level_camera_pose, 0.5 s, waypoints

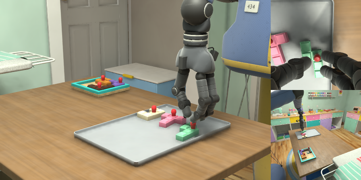R 146 343 1002, -1 100 0, 61 0 -79, 16, tips 0 -20 177, 15 19 178, -15 19 178. Camera 408, 0 27 96, 100 1 0
R536586500499600500561500421016t500500500i500500500m500500500

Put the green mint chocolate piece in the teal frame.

R536591500499600500561500421016
